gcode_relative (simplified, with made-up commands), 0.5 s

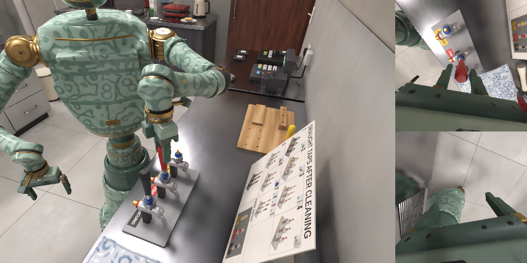R 327 -250 822, 0 0 -100, 0 -100 0, 110. L 510 171 1118, 0 -1 -100, 96 29 0, 41. Base. Camera 987 142 1561, -76 20 -61, 24 97 2

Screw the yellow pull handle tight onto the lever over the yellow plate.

T2 G91 G1 X-7.3 Y26.0 Z49.4 A0.1 B0.0 C18.5 S41.1
